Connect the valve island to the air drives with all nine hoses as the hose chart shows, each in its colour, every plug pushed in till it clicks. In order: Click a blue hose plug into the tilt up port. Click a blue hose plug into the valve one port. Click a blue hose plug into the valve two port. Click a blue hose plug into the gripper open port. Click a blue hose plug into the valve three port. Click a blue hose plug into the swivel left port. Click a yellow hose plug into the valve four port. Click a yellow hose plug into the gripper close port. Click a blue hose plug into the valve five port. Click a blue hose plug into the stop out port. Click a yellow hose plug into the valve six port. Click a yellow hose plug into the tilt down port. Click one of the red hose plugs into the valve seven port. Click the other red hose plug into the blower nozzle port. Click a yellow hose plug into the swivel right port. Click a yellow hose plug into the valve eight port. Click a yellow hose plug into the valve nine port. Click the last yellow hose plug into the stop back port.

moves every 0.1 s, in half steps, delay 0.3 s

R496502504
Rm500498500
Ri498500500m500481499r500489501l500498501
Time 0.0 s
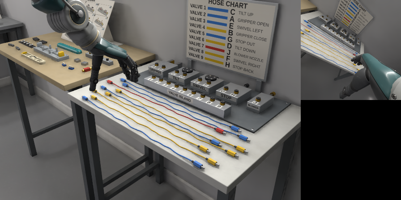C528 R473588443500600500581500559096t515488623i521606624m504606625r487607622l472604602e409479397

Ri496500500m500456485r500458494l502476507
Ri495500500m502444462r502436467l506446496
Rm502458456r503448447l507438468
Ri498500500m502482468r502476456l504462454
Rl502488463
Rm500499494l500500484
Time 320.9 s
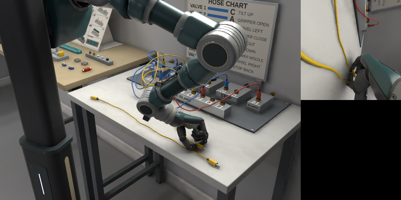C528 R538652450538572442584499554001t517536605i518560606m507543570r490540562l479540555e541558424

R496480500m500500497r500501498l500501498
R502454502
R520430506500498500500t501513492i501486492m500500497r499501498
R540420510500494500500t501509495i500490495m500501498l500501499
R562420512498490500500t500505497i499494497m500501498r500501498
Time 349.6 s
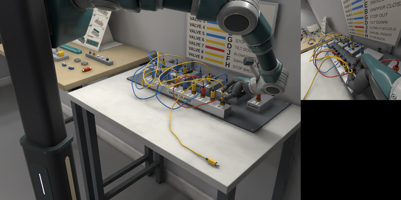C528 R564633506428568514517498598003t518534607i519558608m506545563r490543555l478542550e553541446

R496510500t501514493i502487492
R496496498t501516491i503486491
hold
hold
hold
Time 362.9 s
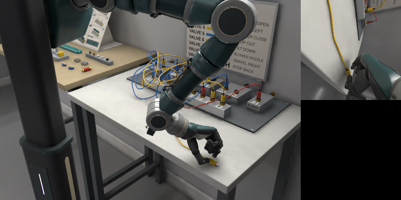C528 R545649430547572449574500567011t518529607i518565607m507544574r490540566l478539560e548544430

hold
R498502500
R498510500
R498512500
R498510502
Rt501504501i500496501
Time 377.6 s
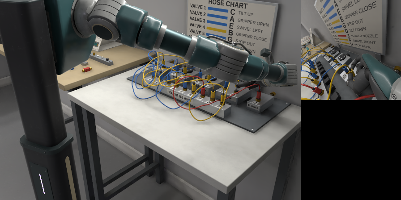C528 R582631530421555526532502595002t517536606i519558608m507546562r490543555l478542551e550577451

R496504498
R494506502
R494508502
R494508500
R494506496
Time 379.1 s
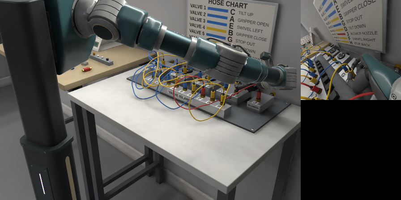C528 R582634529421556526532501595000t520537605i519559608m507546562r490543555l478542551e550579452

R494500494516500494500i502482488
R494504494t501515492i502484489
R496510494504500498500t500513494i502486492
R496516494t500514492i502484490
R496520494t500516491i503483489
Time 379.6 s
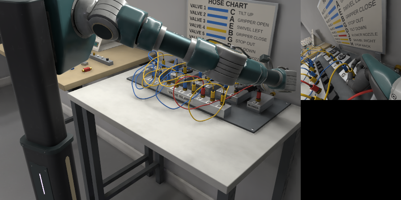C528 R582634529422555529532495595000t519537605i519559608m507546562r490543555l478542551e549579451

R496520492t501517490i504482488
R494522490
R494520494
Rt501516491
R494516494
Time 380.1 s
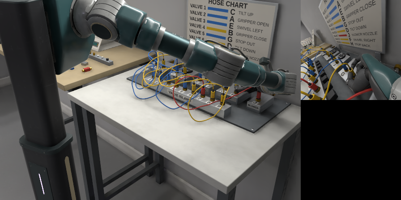C528 R582636529423556530532493595000t519537605i519559608m507546562r490543555l478542551e549581453

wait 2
R494508494t500514493i503484490m500499501r500500501l500500501
R494502494t499505497i501493495m500499505r500497503l500500503
R494502494t498494501i499503499m500497508r500496506l501498506
R494502494t498491502i499507499m500499507r500498509l501498507
Rt498489503i499507500m500500506
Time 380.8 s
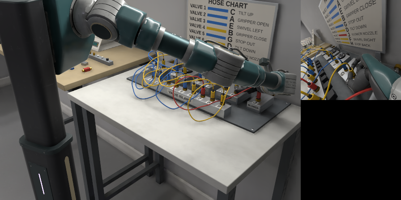C528 R582636529423556530532493595000t519538605i518559608m507545562r490543555l478542551e549581453

Rt499493501i499506500m500501505l501499503
Rt500497500i500502500r500500502l500500501
Rl500500501
R494496498i500499500
R494484498t500501500e498490506
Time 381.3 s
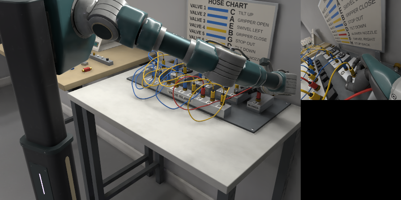C528 R582636528423556530532494595014t517527607i517567607m507544572r490540565l479539559e549581451

R496468500e498474508
R496452500i500499500e500462504
R494446498e500458498
R496450498e500460502
R496458498e498466508
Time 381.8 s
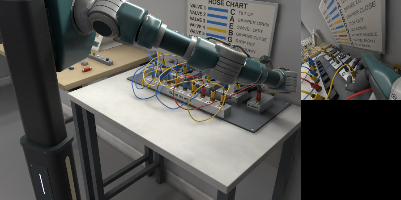C528 R582633528422556530532494595014t517527606i517567607m507544574r490540566l478539560e549577451

R496460500e498464510
R496458500e500462510
R496464498e498468512
R496480498e496484514
Re498498512
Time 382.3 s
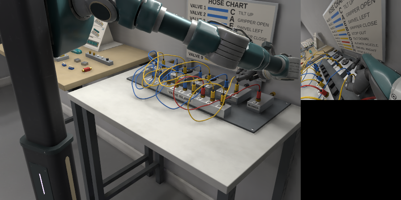C528 R581622528422556530532494595013t517528606i517567607m507544574r490540566l478539560e549566450

hold
hold
R496496498
Rt500498500i500502500
R490498480t499494500i499505500
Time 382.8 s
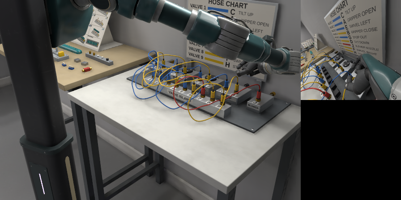C528 R581617528422556530532494595013t517528606i517567607m507544574r490540566l478539560e549561451

R482496456i499505500
R473494430498502494500
R467494412494502488500
R463492400492500484500
R459492396490500482500
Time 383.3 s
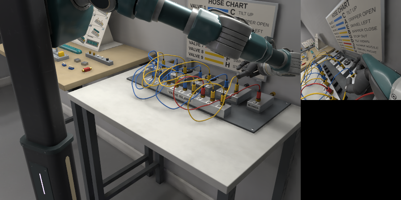C528 R580616522423556530532494595020t516523606i517571607m507544574r490540566l478539560e549559447

R459490394490500478500
R459488394488500478500
R459480396488502478500e492378510
R461470398490502480500
R465460408492500484500
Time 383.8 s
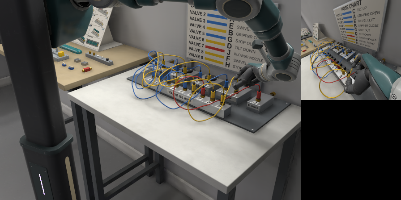C528 R571615495434571524532497595021t516522606i517572607m507544574r490540566l478539560e549528430

R469454424494498490500
R478454446
R484458464
R490474482
R494490494500500500500
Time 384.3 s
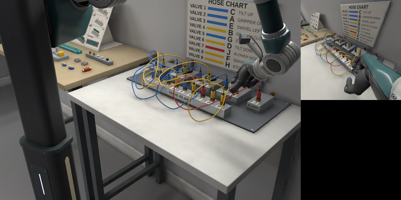C528 R562607472446582519532500595021t516522606i517572607m507544574r490540566l478539560e545500432

hold
hold
hold
hold
hold
R498500502
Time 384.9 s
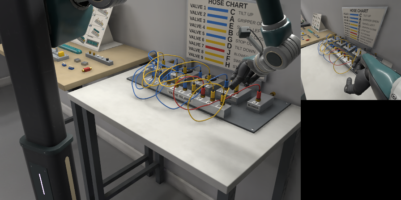C528 R561602468446582519532500595021t516522606i517572607m507544574r490540566l478539560e542494432

hold
hold
hold
hold
hold
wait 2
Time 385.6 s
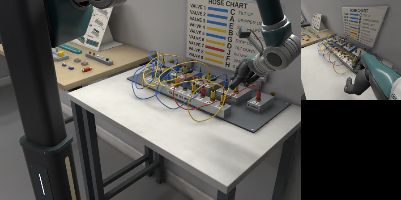C528 R561602468446582519532500595021t516522606i517572607m507544574r490540566l478539560e542494432

hold
hold
hold
hold
hold
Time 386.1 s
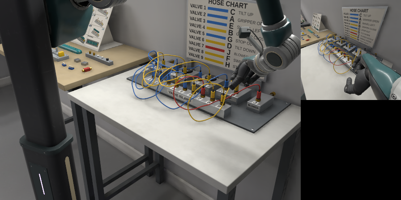C528 R561602468446582519532500595021t516522606i517572607m507544574r490540566l478539560e542494432

done
